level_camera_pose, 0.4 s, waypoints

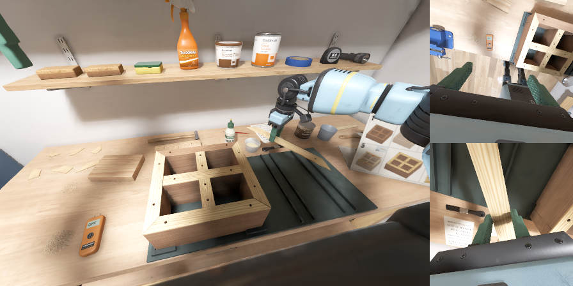R 254 370 481, -1 100 1, -73 0 -68, 37. L -336 38 219, 0 100 0, 98 0 20, 110. Base. Head -12 40. Camera 563, 0 64 77, 100 0 0
R564593370499600501427500432037 L416510305500600500598500520110 B500500500 E500500

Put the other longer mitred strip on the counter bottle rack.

R548583366500600500402500478027
